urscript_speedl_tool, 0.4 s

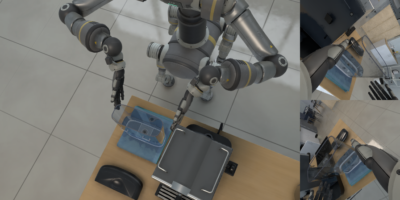R -227 1032 410, 68 24 -69, -65 63 -42, 22, tips 47 87 62, 22 118 85, 4 125 91, -15 122 82, -34 103 72. L -93 1037 361, -99 17 -1, -8 -47 88, 23, tips 46 -87 63, 22 -118 85, 3 -128 86, -15 -122 82, -33 -102 74. Camera 1222, -13 93 35, 99 14 0

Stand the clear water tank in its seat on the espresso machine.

speedl(in_tool([0.074, 0.055, 0.073, 0.00, 0.00, 0.00]), a=5) # right
rq_move(183) # right
set_thumb([0.000, 0.000, 0.000]) # right
set_index([0.000, 0.000, 0.000]) # right
set_middle([0.000, -0.005, 0.005]) # right
set_ring([0.000, 0.000, 0.000]) # right
set_little([0.000, 0.001, -0.004]) # right
speedl(in_tool([0.056, -0.076, 0.076, 0.00, 0.00, 0.00]), a=5) # left
rq_move(180) # left
set_thumb([0.000, 0.000, 0.000]) # left
set_index([0.000, 0.000, 0.000]) # left
set_middle([0.000, 0.000, 0.000]) # left
set_ring([0.000, 0.000, 0.000]) # left
set_little([0.000, 0.000, 0.000]) # left
